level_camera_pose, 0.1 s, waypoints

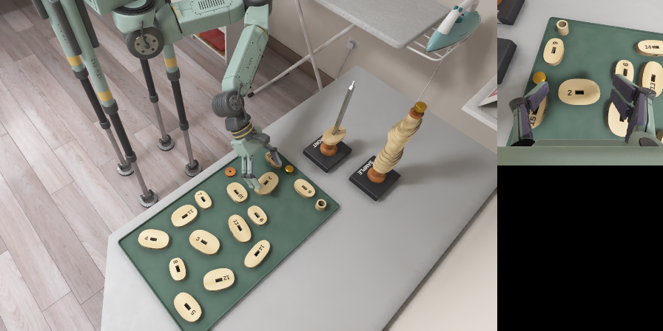R 87 871 558, 49 76 -43, -63 -3 -77, 103. Base. Camera 937, 3 83 56, 100 -4 0
R522718389549576457437497423103 B500500500

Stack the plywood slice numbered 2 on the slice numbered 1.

R522725390
